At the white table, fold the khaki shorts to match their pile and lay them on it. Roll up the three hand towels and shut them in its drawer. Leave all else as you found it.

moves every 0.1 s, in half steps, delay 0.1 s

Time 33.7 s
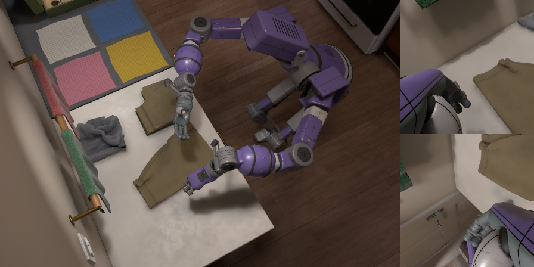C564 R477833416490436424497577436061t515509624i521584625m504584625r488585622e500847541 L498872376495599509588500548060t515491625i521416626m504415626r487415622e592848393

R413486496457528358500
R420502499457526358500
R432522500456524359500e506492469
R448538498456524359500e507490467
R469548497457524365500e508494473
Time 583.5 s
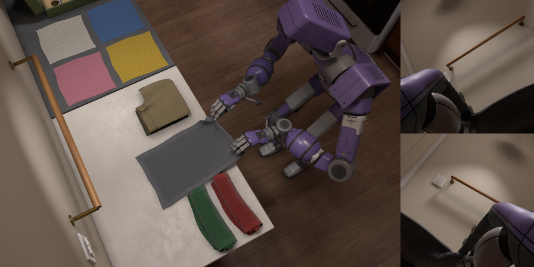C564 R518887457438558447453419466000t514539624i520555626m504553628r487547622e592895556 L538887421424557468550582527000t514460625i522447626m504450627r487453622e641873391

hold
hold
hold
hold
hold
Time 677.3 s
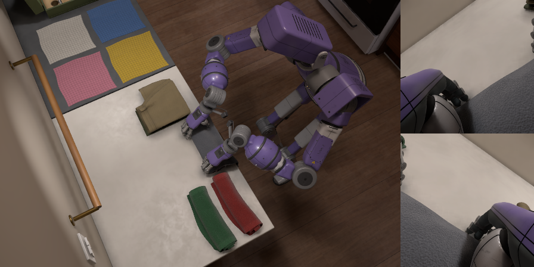C564 R498899446506600500412505454080t515500625i521595626m504593625r487595622e521864532 L517899409503600505588495547077t515499624i521407626m504406625r488407621e602870384

Rt500511500i500491499m500488500r500489500 Lt500488500i500511500m500512500r500512500
Rt500513500i500489500m500488500r500489500 Lt500487500i500512500m500512500r500512500
Rt500514500i500487500m500488500r500489500 Lt500488500i500511500m500512500r500512500
Rt500511500i500487500m500489500r500488500 Lt500490500i500511500m500511500r500510500
Rt500508500i500490500m500495500r500495500 Lt500499500i500502500m500501500r500505500
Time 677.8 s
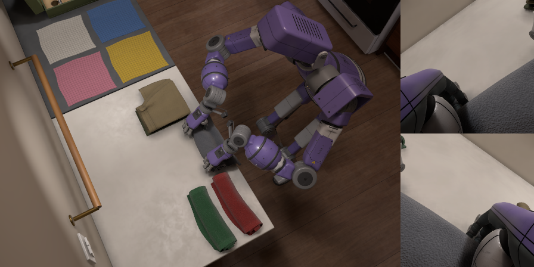C564 R498899446506600500412505454047t515516624i521579625m504576625r487580622e521864532 L517899409503600505588495547045t515483624i521423626m504423625r488423621e602870384

Rt500502500i500495500m500497500r500494500 Lt500494499i500504499m500502499r500505500
Rt500502500i500497500 Lt500492499i500505499m500502499r500505500
Rr500493500
Rt500506499i500496500m500498500r500494500 Lt500494499i500504500m500503500
Rt500509498i500495499m500497499r500495500 Lt500494499i500504500m500503500r500503500
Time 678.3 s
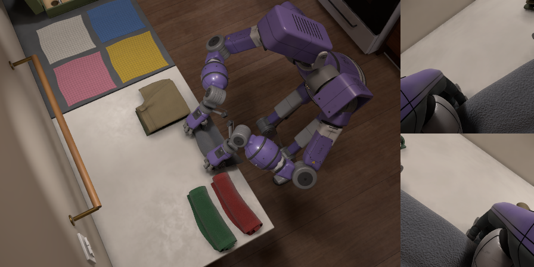C564 R498899446506600500412505454037t516520625i521572625m504572625r487570622e521864532 L517899409503600505588495547032t515476624i521430625m504428625r488431621e602870384

Ri500495499m500497499r500497500 L500502500m500503500
Rt500506499i500496499m500497500r500497500 Li500503500m500503500r500503500
Rt500503500i500498500 Lt500498500r500503500
Rt499501500 Lt500500501m500502500
Rr500498499 Li500501500r500502500
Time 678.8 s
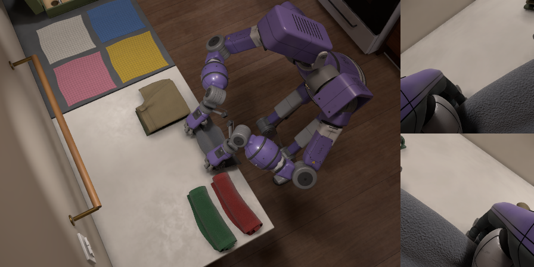C564 R498899446506600500412505454027t516525624i521568625m504568625r487565622e521864532 L517899409503600505588495547026t515473624i521433625m504431625r488435622e602870384

Rt499501500 Lr500502500
Rt499500500r500498500 Lm500501500r500503500
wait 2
Ri500500501 Lt499500500m500501501
Rt499500500
Lm500501500
Rt500501500i500499499 Lt500499500i500502500r500502500
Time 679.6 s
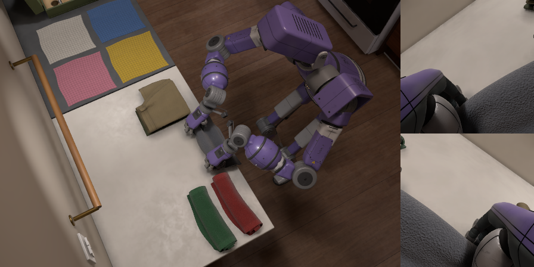C564 R498899446506600500412505454029t516523624i521568625m504567625r487563622e521864532 L517899409503600505588495547026t515474625i521434625m504434625r488439622e602870384

Rm500499500r500499500
Lm500501500
Ri500499500
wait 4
R500490500499500503500 L502490499498500501500
R500480500497500507500 L500480500498500504500
R497468499494500509500 L497468499496500508500m500501500
R494460499495500511500 L495460496493500512500
R492456496493500512500 L492456496493500514500
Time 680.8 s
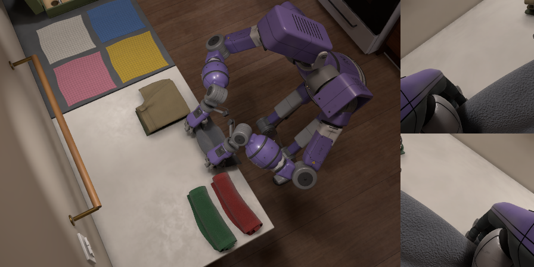C564 R497894445501600497411500454028t516524624i521568625m504567625r487563622e521863533 L517894409499600503588500547025t515474625i521434625m504434625r488439622e602869383

R488458493493500514500 L489456495493500514500i500501500r500501500
R484458491493500514500 L483458492493500514500t500498500
R479460490493500514500t499498500i500504500m500504500r500507499e490484499 L478460488493500514500e492484491
R473462485491500516500 L473462485491500516500i500501500m500501500
R474472486492500513500r500507500 L477472487492500513500t500498499r500501500
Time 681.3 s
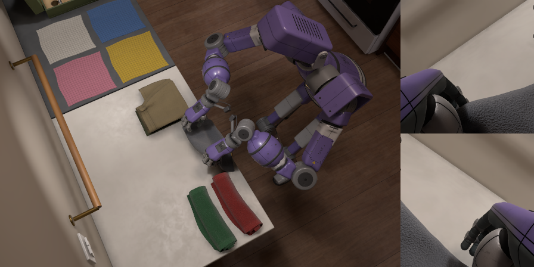C564 R493883443488599490413485454030t515524624i521569625m504569625r487566622e519859532 L512883406485599496587515546024t515474625i521435625m504435625r488440622e600865381

Rr500504500 L487488494i500502500
hold
L500500500
R500500500
hold
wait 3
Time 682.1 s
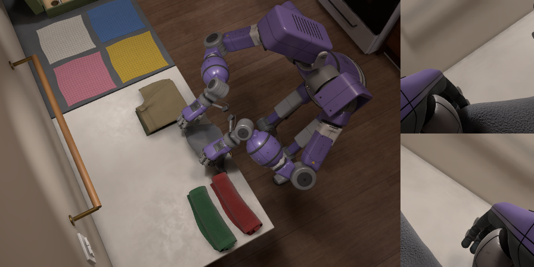C564 R490880441484598488413480454034t515522624i521571625m504571625r487572621e518859532 L509880405481598493587520546023t515474624i521436626m504435625r488441622e599865381

R503500501t500497500i500503500m500503500r500503500 L501502502
R504500502501500497500t500492500i500508500m500509500r500509500 L504506502501500497500
R504502502502500496500t500486500i500513500m500514500r500513500 L505510504502500496500
R504502502504500495500t500483500i500516500m500516500r500516500 L505512504504500495500
R507502503504500495500t500482500i500517500m500517500r500517500 L507512503504500495500
R508502504504500495500t500482500i500517500m500517500r500514500 L507514503504500495500
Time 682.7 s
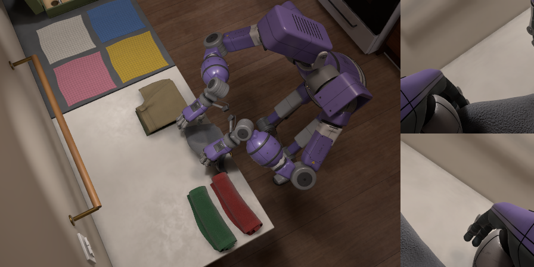C564 R491881442488599490413484454071t515504624i521590626m504590625r487591622e518859532 L510883406484599495587516546023t515474624i521436626m504435625r488441622e600866381

R508502504503500493500t501486499i500514499m500514500r500513500 L507516503504500495500
R507504503503500493500 L508516504503500493500
R505504504504500495500r500506500 L508516504503500493500
R505504504504500495500 L505516504503500493500
R508504504503500493500t500499500 L504516502504500495500
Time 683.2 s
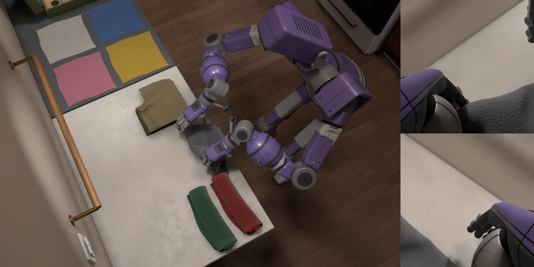C564 R493882443493599493412490454096t515490623i521604625m504604625r487605622e518859531 L512887407490599498588510547023t515473624i521436626m504435625r488441622e600867382

R507504503503500493500 L505516504504502495500
R507506503503500493500 L507516503503500493500
R507506503504500495500 L507516503503500493500
R505506504504500495500 L504516502504500495500
R505506504503500493500 L504518502504500495500
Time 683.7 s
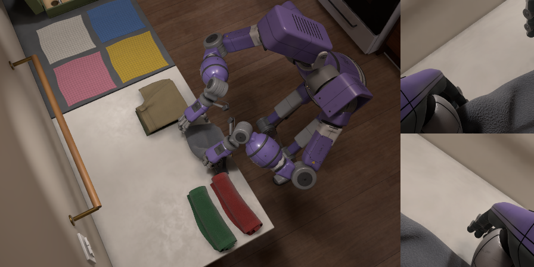C564 R495883444498600496411497454096t515489623i521604625m504604625r487605622e518859531 L514892408495600501588504546023t515473624i521436626m504436625r488441622e601868383

R506506501503500493500 L504518502503500493500
R506508501502500496500 L504518502503500493500
R504508502502500496500 L504518502504500495500
R505508504503500493500 L504518502504500495500
R504508502503500493500 L504514502502500496500
